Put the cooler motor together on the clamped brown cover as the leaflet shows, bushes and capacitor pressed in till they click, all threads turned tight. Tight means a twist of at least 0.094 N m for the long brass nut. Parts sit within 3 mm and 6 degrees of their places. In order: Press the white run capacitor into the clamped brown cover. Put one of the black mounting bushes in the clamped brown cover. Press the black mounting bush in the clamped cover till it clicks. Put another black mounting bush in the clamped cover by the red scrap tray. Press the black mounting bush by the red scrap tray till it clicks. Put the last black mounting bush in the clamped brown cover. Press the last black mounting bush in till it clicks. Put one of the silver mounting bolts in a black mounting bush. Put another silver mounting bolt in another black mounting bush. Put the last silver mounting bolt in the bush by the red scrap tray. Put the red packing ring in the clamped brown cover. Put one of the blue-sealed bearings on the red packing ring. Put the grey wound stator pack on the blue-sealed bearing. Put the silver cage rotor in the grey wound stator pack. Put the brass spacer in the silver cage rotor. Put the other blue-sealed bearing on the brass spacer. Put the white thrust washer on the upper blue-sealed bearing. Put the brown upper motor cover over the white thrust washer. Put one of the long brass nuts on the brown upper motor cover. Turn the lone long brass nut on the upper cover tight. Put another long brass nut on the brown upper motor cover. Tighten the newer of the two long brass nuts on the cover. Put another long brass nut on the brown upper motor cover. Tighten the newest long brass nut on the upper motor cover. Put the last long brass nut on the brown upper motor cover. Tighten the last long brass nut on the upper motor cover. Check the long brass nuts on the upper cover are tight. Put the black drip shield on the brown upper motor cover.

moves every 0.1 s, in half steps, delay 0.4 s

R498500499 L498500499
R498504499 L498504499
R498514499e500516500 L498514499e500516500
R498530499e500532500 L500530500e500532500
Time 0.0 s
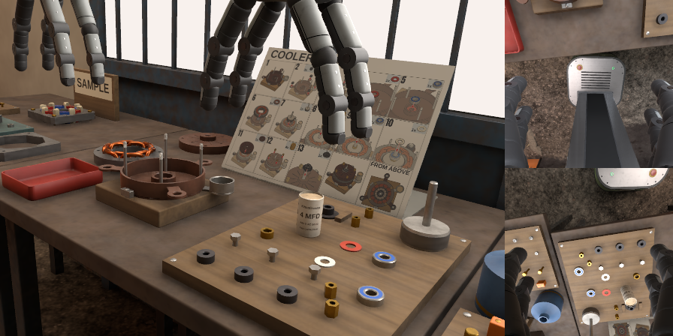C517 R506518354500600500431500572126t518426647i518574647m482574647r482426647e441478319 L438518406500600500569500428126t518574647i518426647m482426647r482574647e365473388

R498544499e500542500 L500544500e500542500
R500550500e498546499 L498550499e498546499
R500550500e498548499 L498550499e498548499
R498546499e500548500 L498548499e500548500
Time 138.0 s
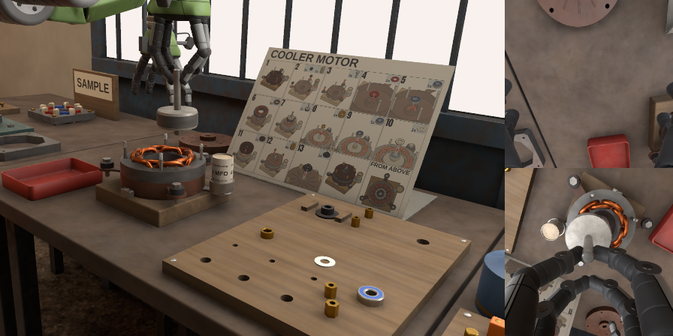C517 R467526456501600501402501518004t518490646i518510647m482505645r482495645e444488386 L449546522500600500564500423126t519587639i518414639m482414639r482586639e399496465

hold
hold
hold
hold
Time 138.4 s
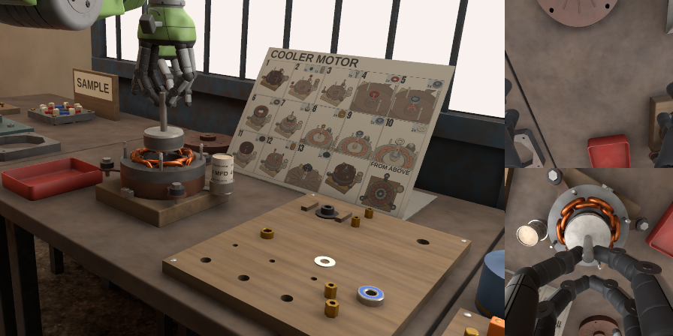C517 R464536457500600500402500518004t518490646i518510647m482505645r482495645e443494386 L449546522500600500564500423126t519587639i518414639m482414639r482586639e399496465

hold
R501496496
hold
R499494496
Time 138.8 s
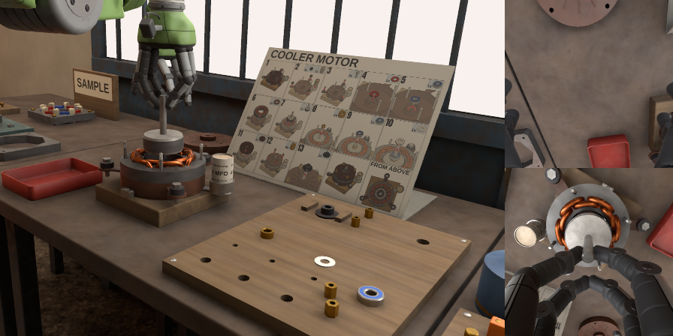C517 R464536457500600501402500518004t518490646i518510647m482505645r482495645e443494386 L449546521500600500564500423126t519587639i518414639m482414639r482586639e399496465

hold
hold
hold
R499498497
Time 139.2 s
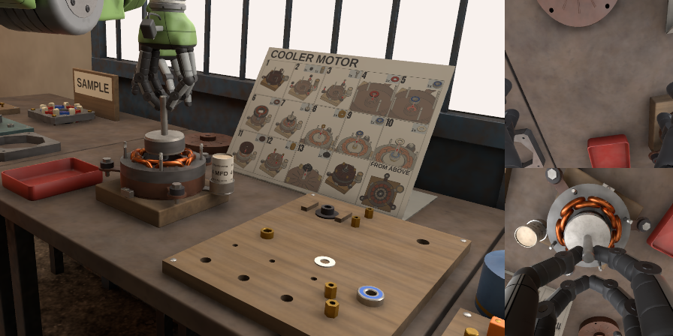C517 R465536457500600501402500518004t518490646i518510647m482505645r482495645e443495386 L449546522500600500564500423126t519587639i518414639m482414639r482586639e399496465

R499502497
R498504499
R498504499
R498504499
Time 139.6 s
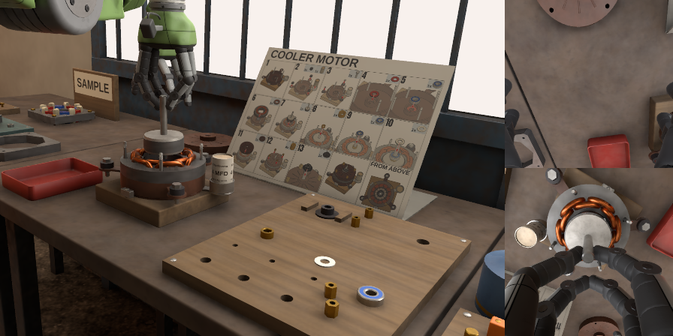C517 R464536457500600501402500518004t518490646i518510647m482505645r482495645e443495386 L449546521500600500564500423126t519587639i518414639m482414639r482586639e399496465

R500504500
R501506498
R499506497
R499504497
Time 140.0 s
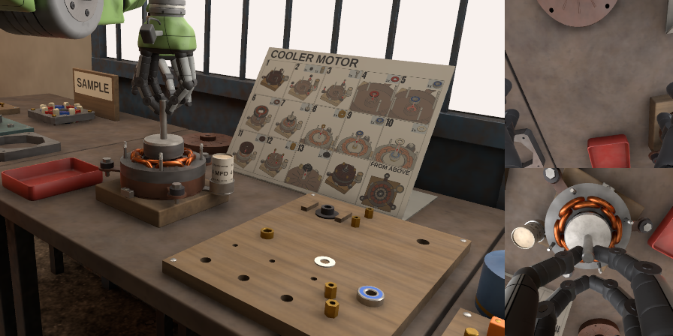C517 R464538457500600500402500518004t518490646i518510647m482505645r482495645e443496386 L449546522500600500564500423126t519587639i518414639m482414639r482586639e399496465

R499504497
R499506497
R499506497
R499504497
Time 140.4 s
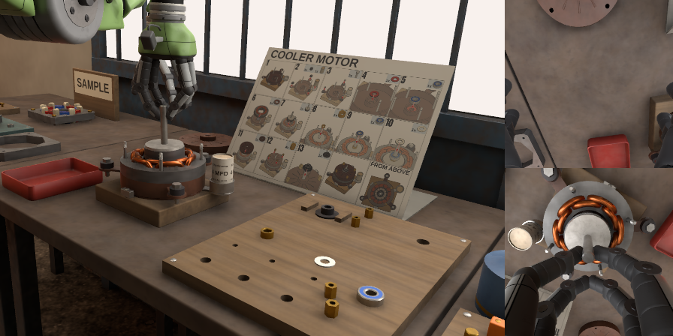C517 R464541458500600501402500518004t518490646i518510647m482505645r482495645e443497386 L449546522500600500564500423126t519587639i518414639m482414639r482586639e399496465

R499504497
R499506497
R499506497
R499504496
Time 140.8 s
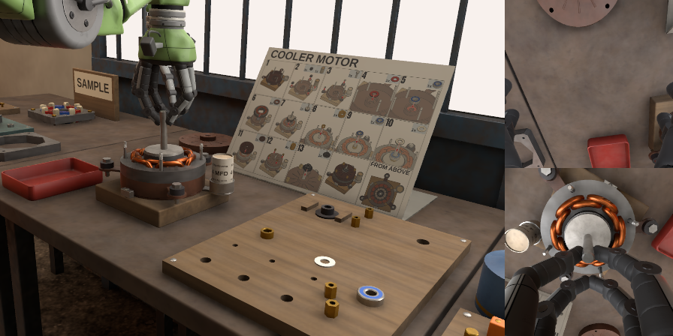C517 R464543458500600500402500518004t518490646i518510647m482505645r482495645e443499385 L449546522500600500564500423126t519587639i518414639m482414639r482586639e399496465

R499504496
R499506497
R499506497
R499506497497498501500
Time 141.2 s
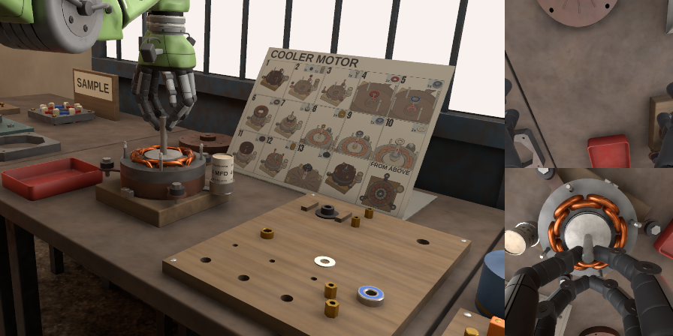C517 R464545458500600500402500518004t519490646i518510647m482505645r482495645e443499385 L449546522500600500564500423126t519587639i518414639m482414639r482586639e399496465

R499494497500500500500
R499494497500500500500
hold
hold
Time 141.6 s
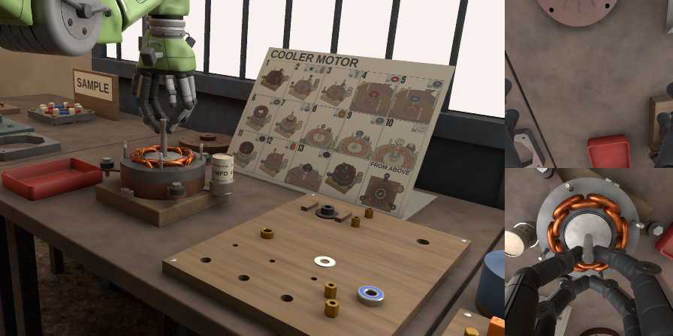C517 R464546458500600500402500518004t519490646i518510646m482505645r482495645e443500385 L449546521500600500564500423126t519587639i518414639m482414639r482586639e399496465

hold
hold
R499500497t500521489i499462477m500465474r500532480
Rt500511496i499477488m500481490r500518490
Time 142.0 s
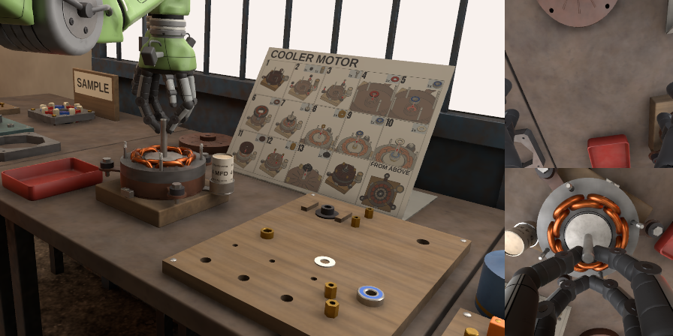C517 R464546458500600500402500518004t519490646i518510647m482505645r482495645e443500385 L449546522500600500564500423126t519587639i518414639m482414639r482586639e399496465

Rt500480506i500513505m500518506r500482506
Rt500453504i500544505m500548506r500453506
Rt500446501i500556503m500557504r500443504
Rt500461496i500548496m500542499r500458499
Rt500480495i500529493m500530493r500470493
Ri500514495m500517495
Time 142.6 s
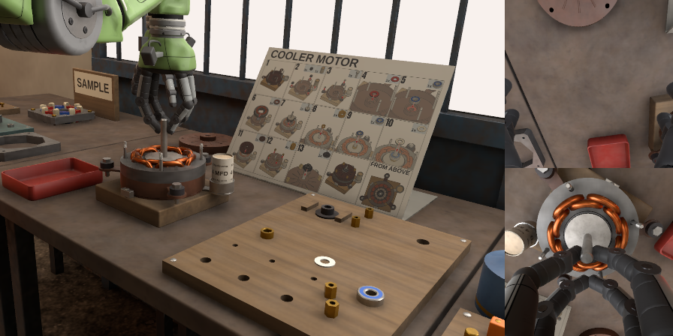C517 R464546458500600500402500518008t519486648i518510647m482506647r482493647e443500385 L449546521500600500564500423126t519587639i518414639m482414639r482586639e399496465

Rt500495498
Rt500498499
hold
R499490497t500510500i500495500m500496500r500504500
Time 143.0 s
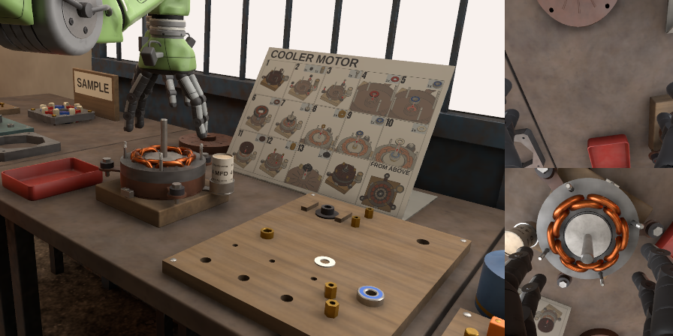C517 R464546458500600500402500518122t519430648i518568649m482563650r482436650e443500385 L449546521500600500564500423126t519587639i518414639m482414639r482586639e399496465

R499470497t500514500i500490500m500491499r500510500
R499452496t500512500i500488500m500489500r500512500
R501442496t500507500i500489500m500490500r500511500
R505440491t500505500i500489500m500489500r500511500
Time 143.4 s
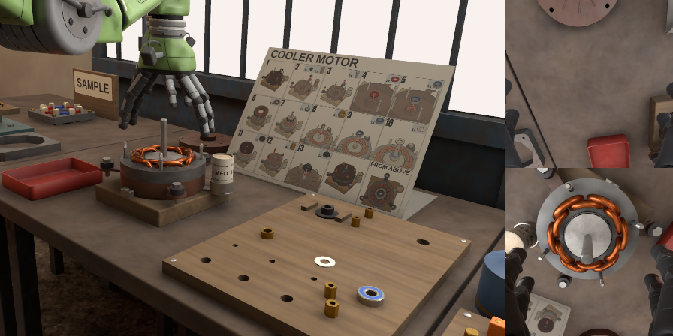C517 R464546458500600500402500518126t519426646i518574647m482573647r482427647e443500385 L449546521500600500564500423126t519587639i518414639m482414639r482586639e399496465

R514444484t500504500i500489500m500489500r500511500
R526458475t500505500i500489500m500490500r500511500e506480494
R537480466t500506500i500489498m500489499r500511498e508498488
R542500460t500507500i500488493m500489495r500511493e506512483 Le502500501
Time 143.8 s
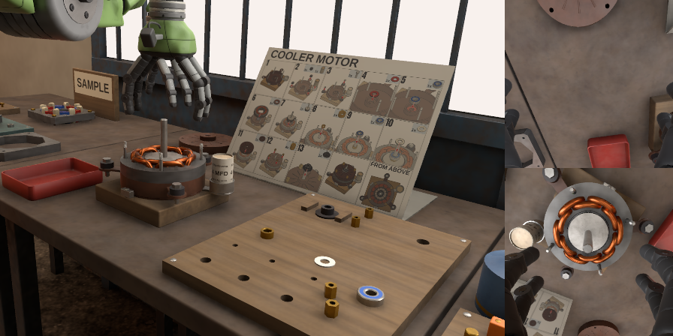C517 R465536457500600501402500518101t519441647i518559647m482560647r482441647e443493386 L449546521500600500564500423126t519587639i518414639m482414639r482586639e399496465

R542514458t500508499i500488487m500489490r500512487
R542522458t500508497i500488486m500487485r500512486
R542526460t500509494i500489491m500489489r500511491
R541528461t500509491i500489496m500490494r500511496
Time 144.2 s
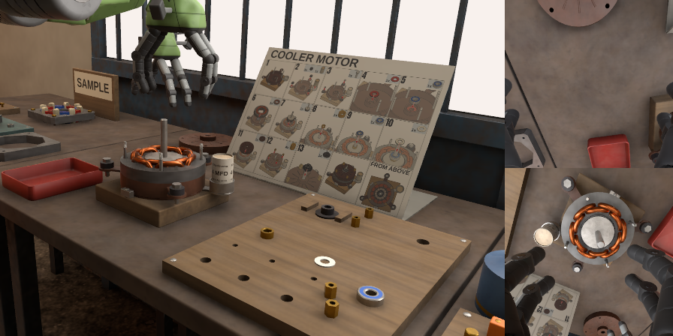C517 R471529452500600501402500518080t519448647i518545646m482546646r482455646e444492383 L449546522500600500564500423126t519587639i518414639m482414639r482586639e399496465

R540528463t500511487i500494499m500491498
R539528461t500510490i500495500m500494499e500510483
R539528461t500508495e500502483
R539528461t500507498
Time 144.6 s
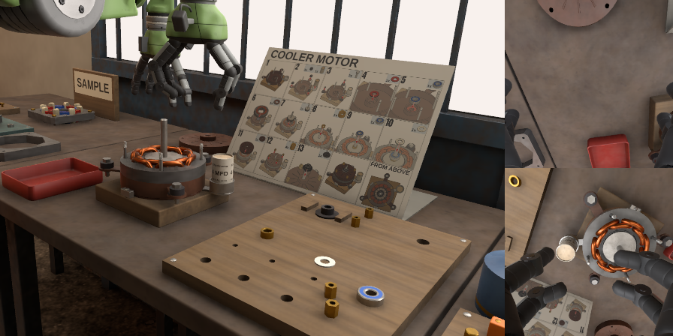C517 R479533444500600501402500518056t518458644i518530632m482531632r482469632e445495379 L449546521500600500564500423126t519587639i518414639m482414639r482586639e399496465

R539528461t500496501i500498499m500498499r500502499
R541526461t500503498i500492497m500491497r500509497
R541526461t500504499i500501500m500500501r500500501
R539528463t500507498i500497499m500496499r500504499
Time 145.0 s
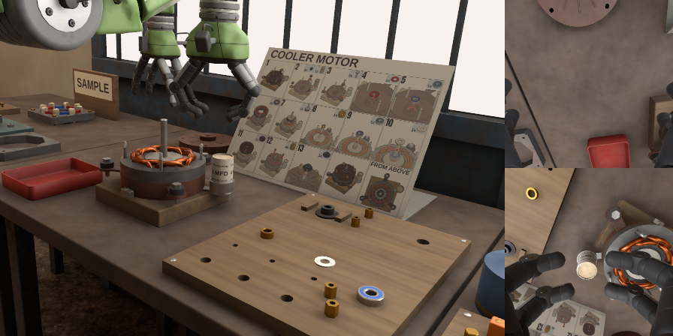C517 R488539436499600500402499518036t518471631i518523631m482523631r482477631e445498376 L449546521500600500564500423126t519587639i518414639m482414639r482586639e399496465

R539530463t500503500i500504501m500504501r500496501
R538532465t500501501m500503501
R535534466i500503501
R533540467
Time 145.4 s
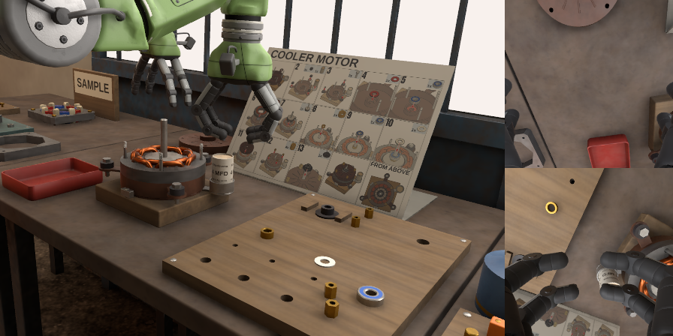C517 R497546428500600500402499518028t518475630i518519629m482518629r482482629e446502373 L449546521500600500564500423126t519587639i518414639m482414639r482586639e399496465

R527546471
R520548479
R510548489
R502540494
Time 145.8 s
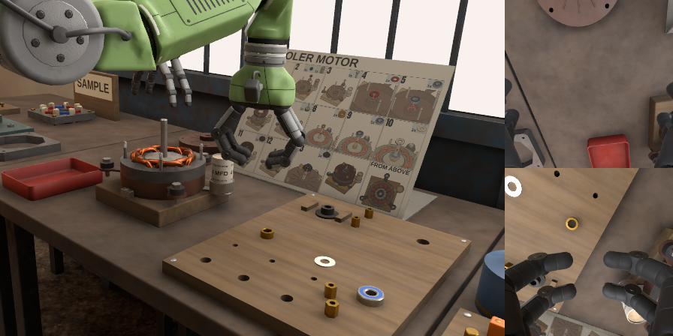C517 R506554420499600500402499518028t518478631i518522630m482522631r482478630e448507372 L449546521500600500564500423126t519587639i518414639m482414639r482586639e399496465

R499520497
hold
hold
hold
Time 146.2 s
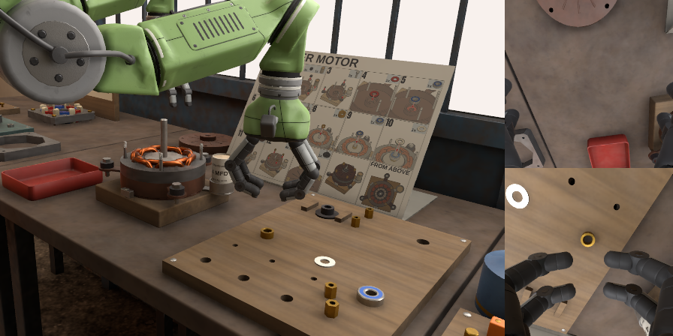C517 R510563416499600500402499518028t518478631i518522630m482522631r482478630e448510372 L449546521500600500564500423126t519587639i518414639m482414639r482586639e399496465

hold
R498524499
R498548499
R498554499
R500544500
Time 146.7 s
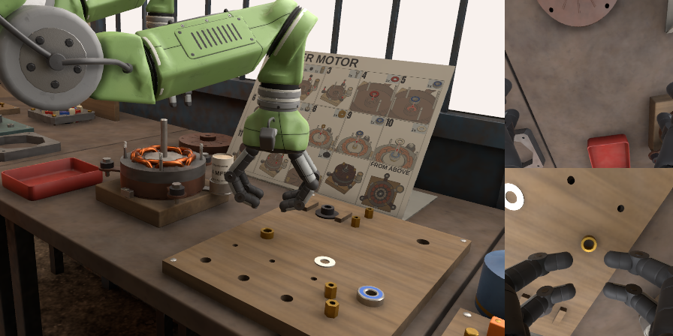C517 R510566416500600500402500518028t518478631i518522630m482522631r482478630e448512371 L449546521500600500564500423126t519587639i518414639m482414639r482586639e399496465

R498526499
hold
hold
Rt500504500i500498500m500498500r500502500
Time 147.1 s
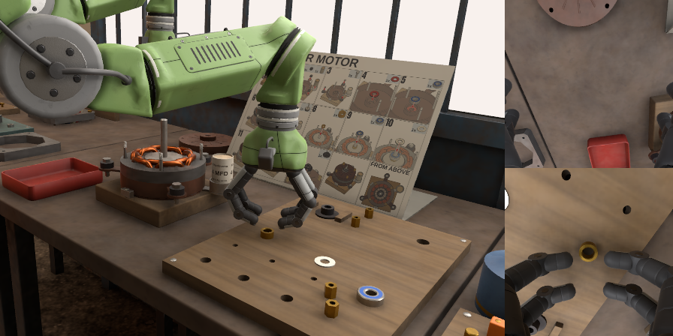C517 R510575416500600500402500518028t518478631i518522630m482522631r482478630e448514371 L449546521500600500564500423126t519587639i518414639m482414639r482586639e399496465

Rt500506500i500495500m500495500r500505500
R497502497
Ri500496500m500495500r500505500
Rt500502500i500496500m500496500r500504500
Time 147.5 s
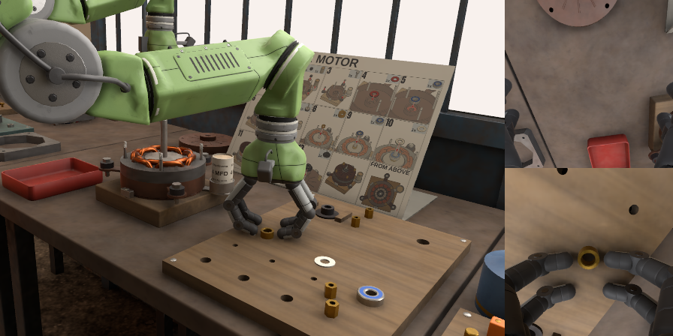C517 R510577416500600500402500518028t518478630i518522630m482522630r482478630e447515371 L449546521500600500564500423126t519587639i518414639m482414639r482586639e399496465

Ri500496500m500496500r500504500
R499500497t500497500i500501500m500496500r500504500
Rm500496500r500504500
Rm500496500r500504500
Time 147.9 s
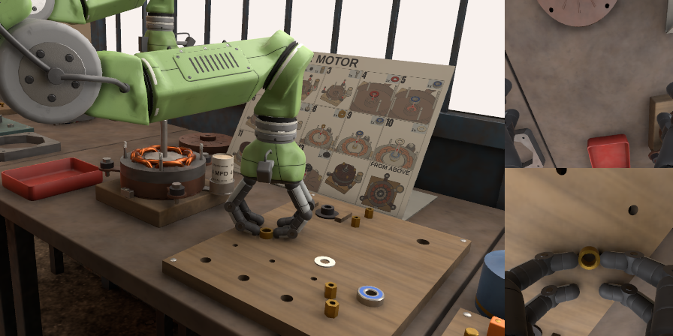C517 R510577416500600500402500518018t518484630i518518630m482517630r482483630e447515371 L449546521500600500564500423126t519587639i518414639m482414639r482586639e399496465

Rm500496501r500504501
Rm500496501r500504501
Rm500496501r500505501
R499502497m500495500r500505500
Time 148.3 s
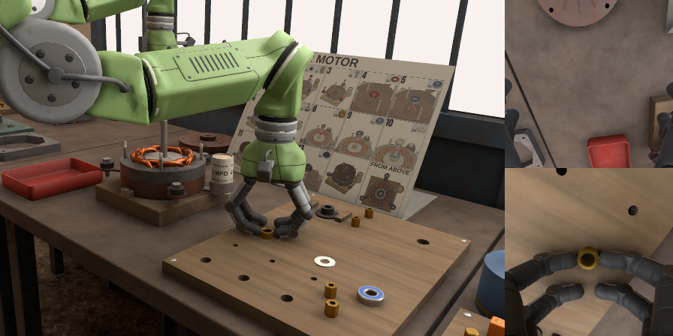C517 R510577416500600500402500518020t518482630i518517630m482512630r482488630e447515371 L449546521500600500564500423126t519587639i518414639m482414639r482586639e399496465

Rt500504499i500497499m500498498r500502498
R497500497t500507499i500494498m500495497r500505497
Rt500508498i500491497m500492495r500507495
Ri500492497
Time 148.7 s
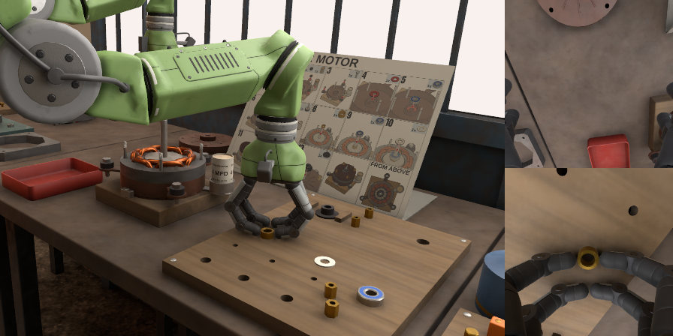C517 R510577416500600500402500518021t518481630i518518630m482508631r482492631e447515371 L449546521500600500564500423126t519587639i518414639m482414639r482586639e399496465

Rt500506498i500491497m500492496r500508496
hold
R500498500
R500488500i500491496
